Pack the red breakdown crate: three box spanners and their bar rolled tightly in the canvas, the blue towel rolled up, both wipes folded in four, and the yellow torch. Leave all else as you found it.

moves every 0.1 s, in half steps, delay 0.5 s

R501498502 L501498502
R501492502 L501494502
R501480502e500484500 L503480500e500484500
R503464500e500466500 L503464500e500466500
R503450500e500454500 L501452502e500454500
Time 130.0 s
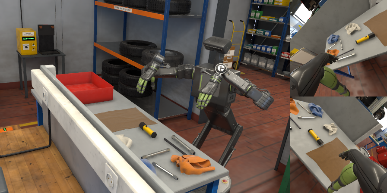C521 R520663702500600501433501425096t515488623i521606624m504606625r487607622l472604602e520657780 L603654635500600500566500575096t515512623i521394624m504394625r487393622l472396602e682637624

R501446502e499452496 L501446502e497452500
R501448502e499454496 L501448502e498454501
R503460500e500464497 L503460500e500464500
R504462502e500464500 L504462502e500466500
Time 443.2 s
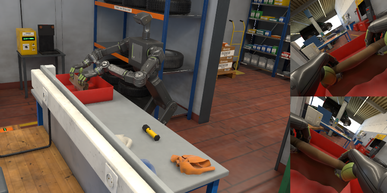C521 R378680786478591465422462450007t516540622i521563625m504559624r488557622l473559609e406654892 L399679754459591495578537551008t516462623i521439625m505440624r487438621l472439609e506654734

R524506514505500493500 L523506515505500493500
R525504515506498492500 L524502517505500491500
R525502515507498489500 L524500517507500489500
R525502515507500489500 L524500517507500489500
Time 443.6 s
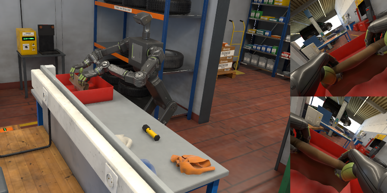C521 R379680787479591466422463449007t516540622i521563625m504559624r488557622l473559609e406654892 L400679754460591495578537551008t516463623i521439625m505440624r487438621l472440609e507654734

R525500515508500488500 L527500517507500489500
R527500517508500488500 L527500517508500488500
R525500515508500488500 L525500515507500487500
R523502515509500485500e494488499 L523500515507500487500m500504498
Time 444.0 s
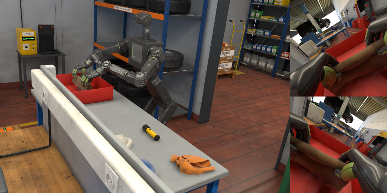C521 R384683790484594469420469448007t515540622i521563625m504559624r488557622l473559609e407655894 L405682757466594498580530552008t516463623i521440625m505440624r487438621l472440610e508655734

R523502515509498485500 L523502515509500485500
R523504515510498487500 L523504515509502485500e497490497
R521506514510500487500 L521504514510500487500e497490497
R520506512510500487500 L520504512510500487500
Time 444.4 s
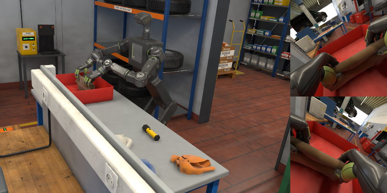C521 R389684793493596475418480447006t515540622i521563625m504559624r488557622l473559609e406654895 L410683761474596504582520554008t516462623i521439625m505440624r487438621l472440610e509655733

R520506512510500487500 L520506512509500485500
R517502512508500488500 L516502510507500489500
R511500507
L504496502
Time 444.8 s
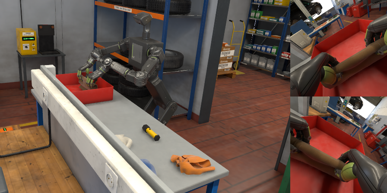C521 R394685797503598481417492445006t515540622i521564625m504559624r488557622l473559609e406652895 L415684764484598511584508554008t516462623i521439625m505440624r487438621l472440610e508653733

hold
hold
L503496503500500500500
R509502505503498495500 L509500505503500495500
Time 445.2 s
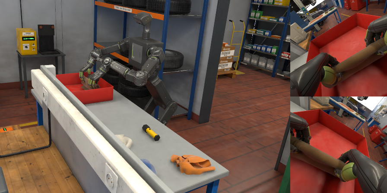C521 R398687799512598487416503446007t515540622i522564625m504559624r488557622l473559609e405652894 L419686767493598517584497554008t516462623i521439625m505440624r487438621l472440610e508653733

R517508512508498488500 L516506510507500489500
R519510513510500487500 L519508513509500485500
R519510513510500487500 L520510512509500485500
R520510512507500487500 L519510510508500488500
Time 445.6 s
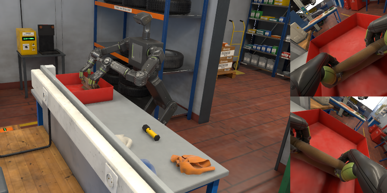C521 R398687799512598487416503446007t515540622i522564625m504559624r488557622l473559609e405652894 L419686767493598517584497554008t516462623i521439625m505440624r487438621l472440610e508653733

R519510510507500487500 L519510510508500488500
R516510510508500488500 L516510510508500488500
R514512511508498488500 L516510510508500488500
R513512510510498487500 L513510510507500487500
